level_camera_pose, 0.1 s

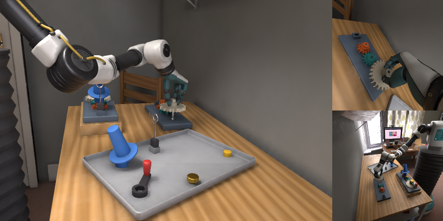R 37 259 969, 2 100 0, 66 -1 75, 22, tips 15 29 124, 24 65 125, 6 66 126, -10 42 56, -22 41 51. Base. Camera 354, 1 29 96, 100 -4 0
R509565492502600500566499575022t500500500i500500500m500500500r500500500l500500500 B500500500

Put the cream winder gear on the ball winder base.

R509566492503600500566499575007t502533486i498485495m499481492r500500501
